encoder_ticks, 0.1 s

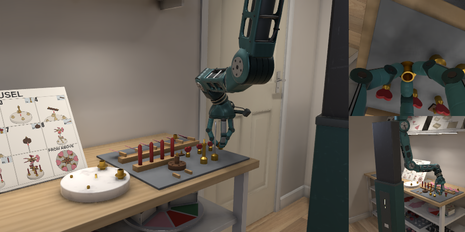R joints 33 4 83 -40 -81 -96, 319 -236 860, 0 0 -100, 39 92 0, 16, tips 0 -14 152, 15 9 153, -15 9 153. Torso joints 845. Base. Camera -190 739 1162, 59 -79 -18, -80 -60 0
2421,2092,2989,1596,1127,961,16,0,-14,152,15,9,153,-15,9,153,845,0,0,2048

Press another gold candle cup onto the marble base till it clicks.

2421,2092,2989,1596,1127,961,1,0,-4,148,2,1,146,-1,1,145,845,0,0,2048
